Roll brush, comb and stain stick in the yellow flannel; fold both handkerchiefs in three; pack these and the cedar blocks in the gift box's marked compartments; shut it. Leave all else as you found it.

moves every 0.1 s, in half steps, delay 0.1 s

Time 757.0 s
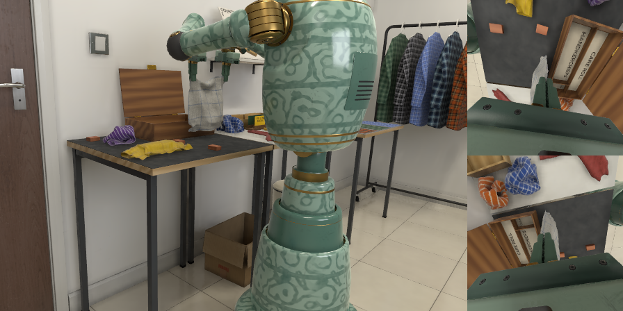C512 R489504677492599507574510434002e560476679 L456504640498599513426490566002e454475565

R503498501 L498498497
R505498504 L496498493
R505500504 L496498493
R507500503 L497500495
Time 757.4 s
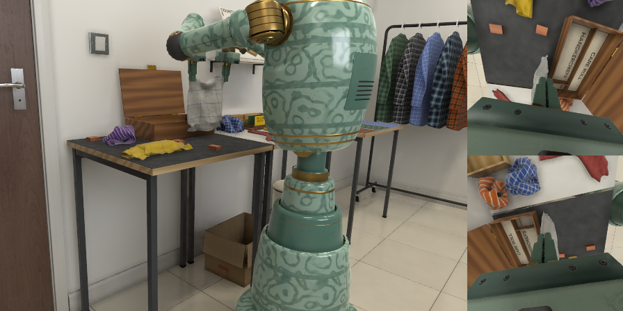C512 R489504677492599507574510434002e561476680 L455504639498599513426490566002e453475564

R507498503 L497500495
R505498504 L497498495
L498498497
hold
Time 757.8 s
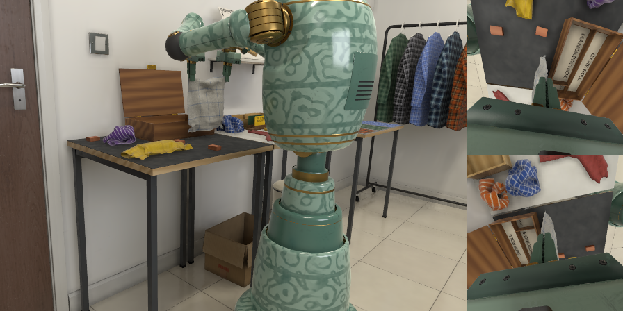C512 R490504678492599507574510434002e562476680 L455504638498599513426490566002e453475563

hold
hold
hold
hold
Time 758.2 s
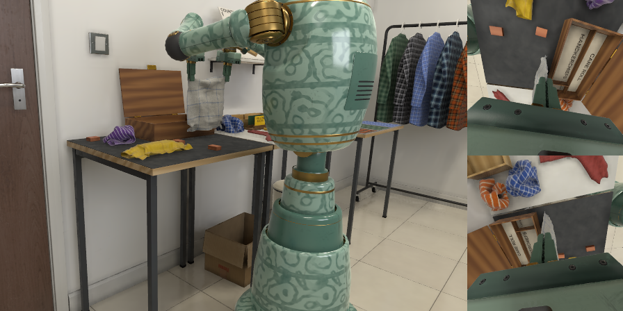C512 R490504678492599507574510434002e562476680 L454504638498599513426490566002e453475563

hold
hold
hold
hold
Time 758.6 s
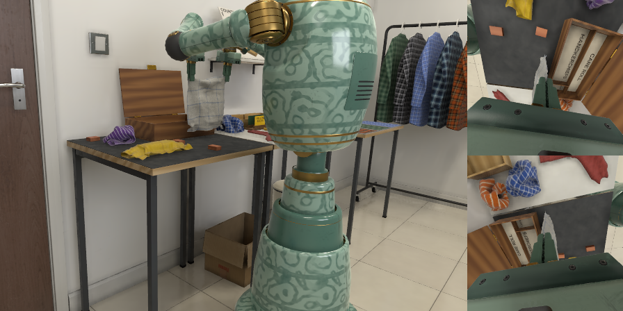C512 R490504678492599507574510434002e562476680 L454504638498599513426490566002e453475563

hold
hold
hold
hold
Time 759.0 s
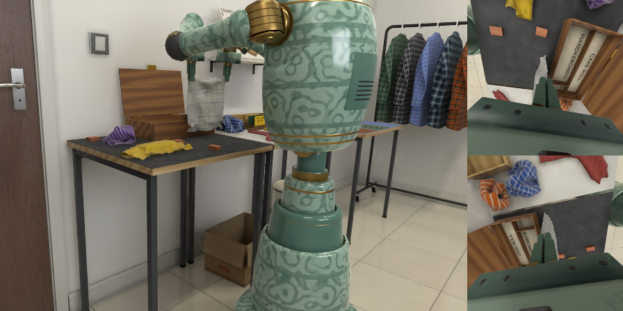C512 R490504678492599507574510434002e562476680 L454504638498599513426490566002e453475563

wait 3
L501500497
R503500501 L498500497
R504500502 L498498497
R505498504 L498498497
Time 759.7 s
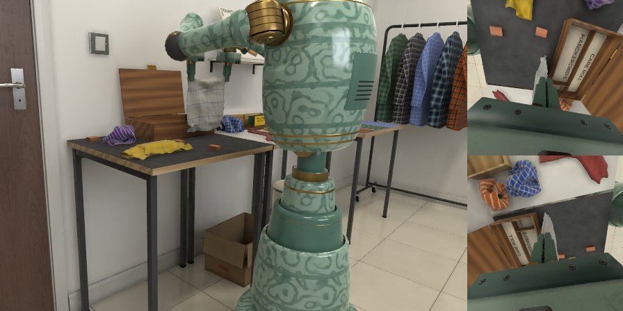C512 R490505678492599507574510434002e562476680 L454504638498599513426490566002e453475563

R505498504 L497498495
R504498502
R502498499 L502498499
L502500499
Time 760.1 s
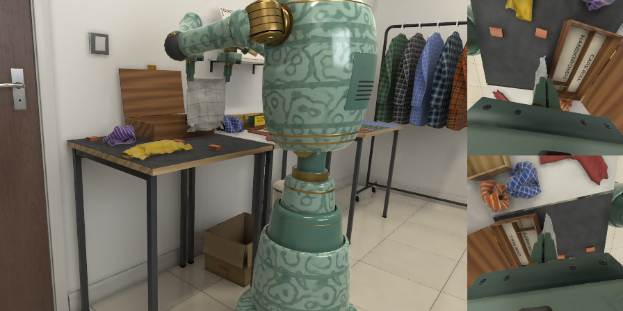C512 R491505679492599507574510434002e563476681 L454504637498599514426490566002e452475562

hold
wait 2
R500500500
hold
hold
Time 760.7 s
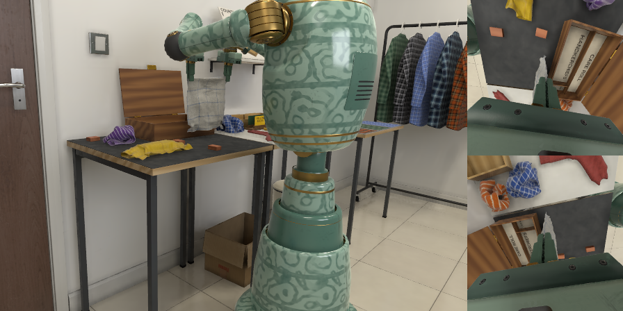C512 R491505679492599507574510434002e563476681 L454504637498599513426490566002e452475562

R502498499
hold
R502504499 L502504499
R504512500 L504512500
R508524497 L509524499499500503500
R512534493 L515534498498500504500
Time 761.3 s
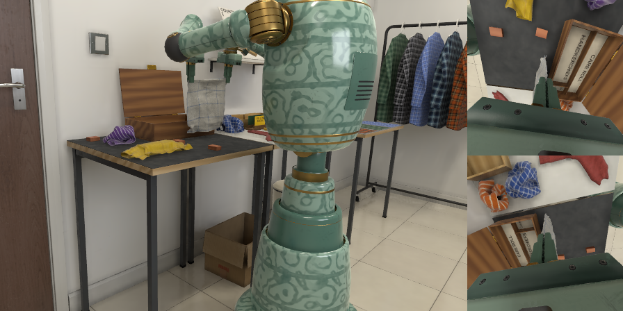C512 R491507679492599507574510434002e563477681 L454506638498599513426490566002e452476562

R515542490 L519540493
R518542487503502501500 L520540487501500502500
R520540483 L520540483
R521538480501500502500 L520538483501500502500
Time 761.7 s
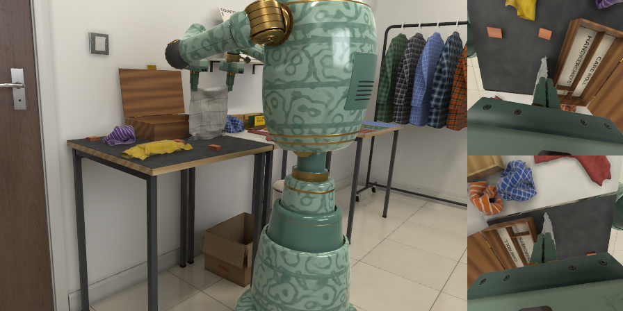C512 R495516677492599508574511433002e567484680 L458515636496599513426488566002e453482561

R522538482502500503500 L522538482502500503500
R522536482e526538493 L523538481
R522536479 L524536478
R524536478 L524534478e506532480
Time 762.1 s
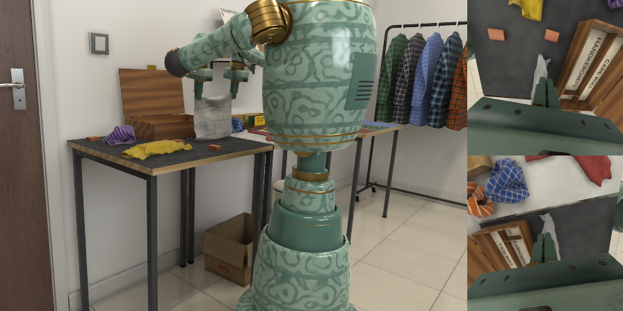C512 R499524673490599509574513434002e572491680 L463524632494599514426486566002e453488556

R526534477 L526534477
R527532476 L527532476500500500500
R526532474 L525532475
R527532476 L525532475
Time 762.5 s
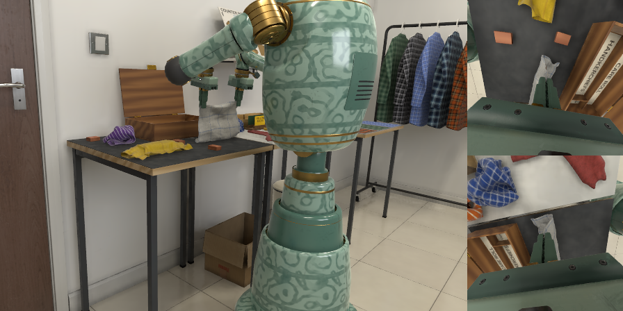C512 R505532668490599509573514434002e578496678 L468531627494599514426486566002e454495551

R527532476 L527530476
R527530476 L529530475
R529528475 L529530475
R530528472497500499500 L529528475499500498500
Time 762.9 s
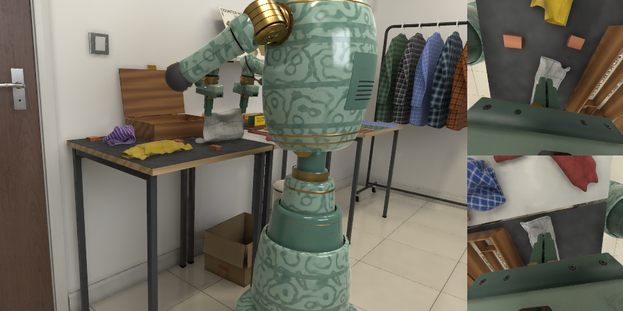C512 R511539662490599509573514433002e583501677 L474538621494599514426486566002e455500547

R530528472e523524488 L530528472498500497500
R530528472499500498500 L530526472
R531526471498500497500 L531526471496500498500
R531524471 L531524471e511522484
